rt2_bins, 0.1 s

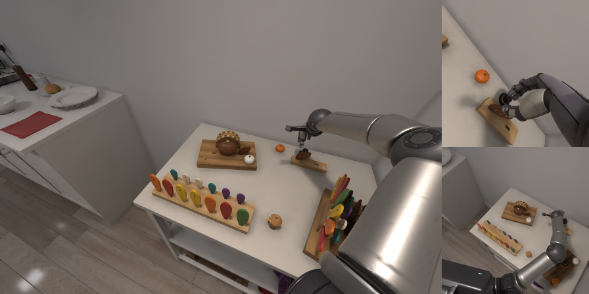R 482 -568 980, -2 -3 -100, 72 -70 0, 19, tips 13 24 105, 20 55 105, 6 55 106, -9 34 55. Base. Head -24 43. Camera 126 -37 1458, 67 -30 -68, -41 -91 0

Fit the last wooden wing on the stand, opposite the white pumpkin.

0 127 125 120 129 127 128 194 128 128 128 128 128 128 128 128 128 128 128 128 128 128 128 128 128
